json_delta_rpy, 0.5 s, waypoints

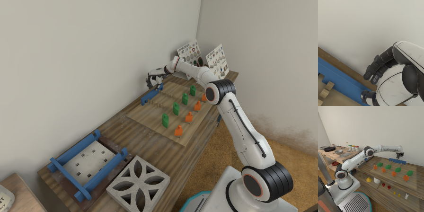R 881 -285 102, 19 2 -98, 97 15 19, 25, tips 21 43 177, 34 89 178, 9 89 178, -14 57 94, -30 55 84. Base. Camera 165 440 736, 52 -58 -63, -74 -67 1

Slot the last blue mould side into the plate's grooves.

{"arm": {"position": {"x": -0.6, "y": 1.2, "z": -24.3}, "grip": 0.19, "thumb": {"thumb_x": 0.1, "thumb_y": -0.9, "thumb_z": 0.0}, "index": {"index_x": 0.0, "index_y": 0.7, "index_z": 0.0}, "ring": {"ring_x": -0.2, "ring_y": 0.2, "ring_z": -0.3}, "little": {"little_x": 0.4, "little_y": -0.1, "little_z": 0.0}}, "base": {"forward": -0.5, "left": -1.0, "turn_left": 0.0}}
